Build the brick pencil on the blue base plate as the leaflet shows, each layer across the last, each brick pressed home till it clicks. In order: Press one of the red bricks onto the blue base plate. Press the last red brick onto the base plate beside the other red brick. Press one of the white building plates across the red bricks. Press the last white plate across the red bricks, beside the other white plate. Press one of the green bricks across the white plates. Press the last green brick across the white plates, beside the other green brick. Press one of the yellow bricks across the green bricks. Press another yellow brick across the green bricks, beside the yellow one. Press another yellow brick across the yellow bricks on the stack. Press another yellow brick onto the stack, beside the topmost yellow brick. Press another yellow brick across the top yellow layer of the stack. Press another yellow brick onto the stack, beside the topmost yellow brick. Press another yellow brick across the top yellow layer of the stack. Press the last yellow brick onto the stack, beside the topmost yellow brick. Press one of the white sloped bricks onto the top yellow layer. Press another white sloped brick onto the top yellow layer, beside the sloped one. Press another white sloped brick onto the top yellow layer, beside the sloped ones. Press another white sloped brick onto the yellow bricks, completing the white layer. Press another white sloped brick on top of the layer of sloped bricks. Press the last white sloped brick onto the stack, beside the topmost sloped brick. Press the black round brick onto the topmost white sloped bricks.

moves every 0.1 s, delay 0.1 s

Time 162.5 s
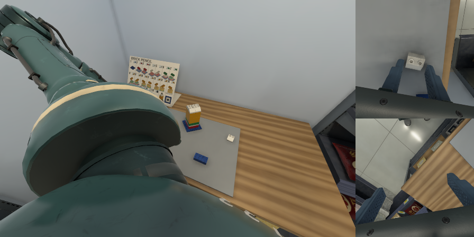C542 R580549250499600500450500587110e605512182 L448634353499600499436498423038e418513332 E560543

L500514500
L500510500
L500505500
hold
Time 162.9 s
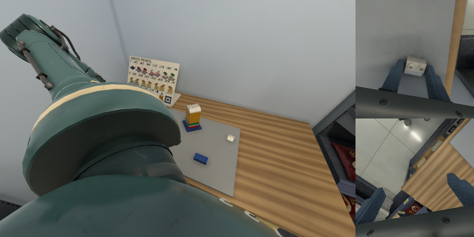C543 R580549250499600500450500587110e605512182 L448639353499600499436498423038e419517335 E560543

hold
hold
L500500500500500500462
hold
hold
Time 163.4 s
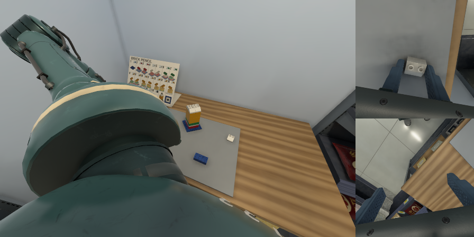C542 R580549250499600500450500587110e605512182 L448639353499600499436498423033e419517335 E560543

hold
L501494500
L502482501500501500500
L508475504500508500500
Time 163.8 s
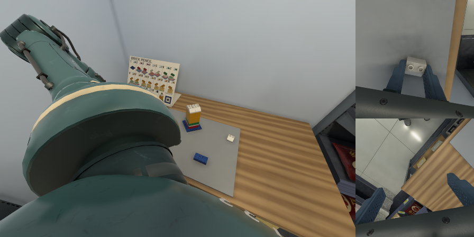C543 R580549250499600500450500587110e605512182 L448638353499600499436498423030e419516334 E560543

L520476509500517500500
L529478513500524500500
L533479516500528500500e502505504
L534480516500529500500e503509507
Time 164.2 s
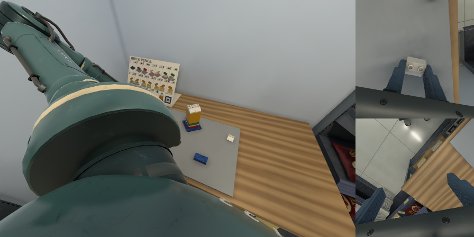C542 R580549250499600500450500587110e605512182 L456628357499600499420499440030e419512332 E560543

L535480516499529500500e504510510
L535480517499528500500
L535479517500528499500
L535479517500529499500
